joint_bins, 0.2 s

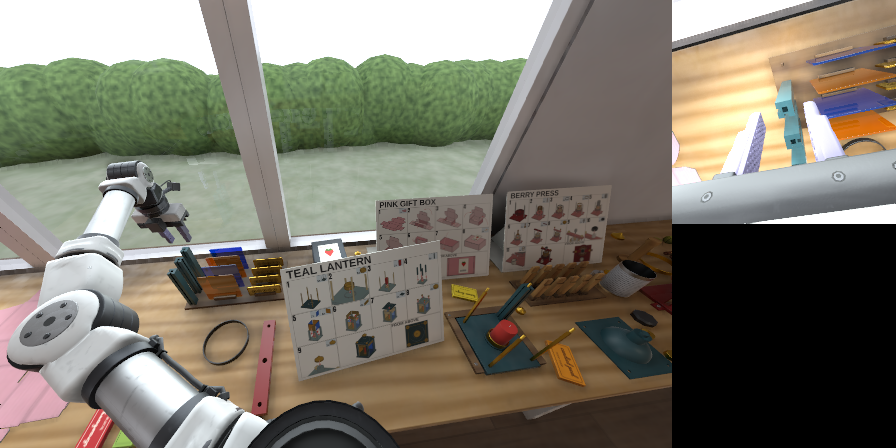R joints -63 93 80 53 92 91 11, 811 401 215, 15 1 -99, -2 -100 -1, 40. Torso joints 672. Base. Head -7 39. Camera 255 -10 675, 77 -9 -63, -12 -99 0

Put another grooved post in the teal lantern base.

128 128 128 128 128 128 128 92 128 128 128 128 128 128
